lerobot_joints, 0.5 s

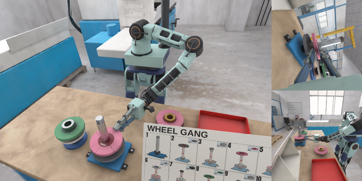R joints -78 95 -47 116 68 -48 129, 605 80 93, 97 -26 0, 0 0 100, 19. Torso joints 439. Base. Camera 1015 385 662, -73 -34 -59, -36 93 -9
{"j1.pos": -77.5, "j2.pos": 95.2, "j3.pos": -46.5, "j4.pos": 115.9, "j5.pos": 67.8, "j6.pos": -47.7, "j7.pos": 128.8, "grip.pos": 14, "t1.pos": 439.2, "forward.pos": 0.0, "left.pos": 0.0, "turn_left.pos": 0.0}

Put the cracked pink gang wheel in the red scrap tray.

{"j1.pos": -76.4, "j2.pos": 95.7, "j3.pos": -47.3, "j4.pos": 114.7, "j5.pos": 66.8, "j6.pos": -47.3, "j7.pos": 129.1, "grip.pos": 0, "t1.pos": 440.1, "forward.pos": 0.0, "left.pos": 0.0, "turn_left.pos": 0.0}
